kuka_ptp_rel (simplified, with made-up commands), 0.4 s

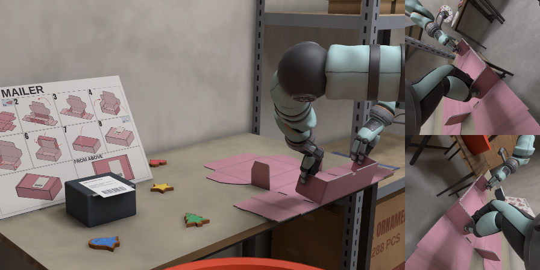R joints 116 44 -146 96 49 23 20, 524 -137 62, 25 1 -97, 6 100 2, 0, tips 14 34 104, 18 43 106, 5 43 104. L joints 86 56 -96 95 116 -29 -41, 527 104 61, 24 0 -97, -5 100 -1, 0, tips 14 -36 103, 18 -45 105, 4 -45 104. Torso joints 237. Base. Camera -171 1102 471, 70 -67 -25, -69 -73 1

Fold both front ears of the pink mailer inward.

R: PTP_REL {A1 0.57, A2 -5.24, A3 -0.37, A4 -6.61, A5 -23.27, A6 9.82, A7 9.27}
R: GRIP(0.4)
L: PTP_REL {A1 -2.06, A2 -5.00, A3 6.48, A4 -7.20, A5 11.97, A6 -16.40, A7 -15.59}
SET_torso({t1 -1.1})
